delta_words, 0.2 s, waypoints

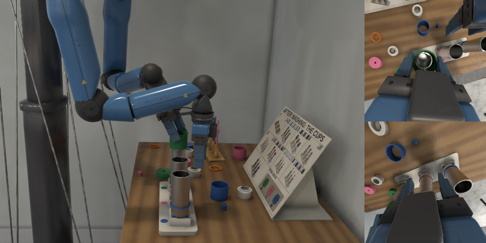R 68 414 1065, 0 100 0, -15 0 -99, 65. L 4 378 1191, 46 87 -17, -36 0 -93, 59. Base. Camera 586, 1 27 96, 100 -3 0

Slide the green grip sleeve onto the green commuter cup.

L down 9 away 1 close 11 B500500500
